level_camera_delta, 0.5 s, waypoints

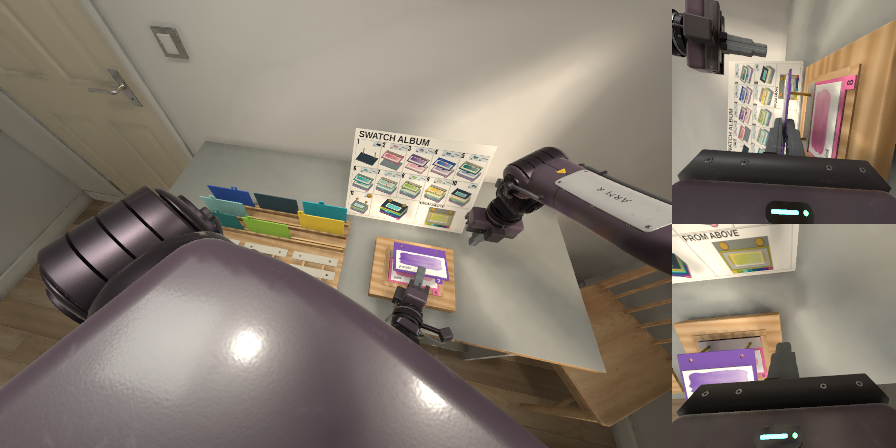R 383 600 315, 1 100 0, 98 0 -21, 0. L 228 631 235, 44 23 87, -5 97 -23, 5. Base. Head 39 58. Camera 753, 0 85 53, 100 0 0

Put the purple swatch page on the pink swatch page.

R500500500500500500500 L502504500500500500495 B500500500
